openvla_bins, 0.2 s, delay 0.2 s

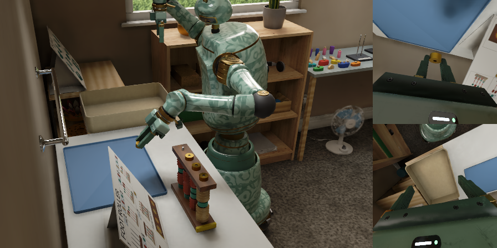R -123 -412 1875, -1 88 47, 16 47 -87, 110. L -167 66 1456, -68 70 22, 27 51 -82, 28. Base. Camera 933, 1 -88 -47

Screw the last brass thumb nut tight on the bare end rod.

128 128 128 128 128 128 255 160 122 116 130 104 106 0 128 128 128
